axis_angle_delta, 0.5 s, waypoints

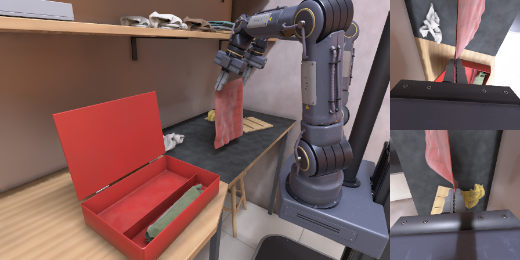R 445 -157 308, 32 0 -95, 95 -1 32, 2. L 447 93 308, 33 17 -93, -95 7 -32, 2. Base. Camera 57 845 471, 51 -77 -38, -83 -56 2

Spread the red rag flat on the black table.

right position: 7.9 -0.1 -1.1; rotation: 0.00 -1.00 -0.01 16.0; gripper: 0.2
left position: 7.9 0.0 -1.0; rotation: -0.05 -0.98 -0.18 15.6; gripper: 0.5
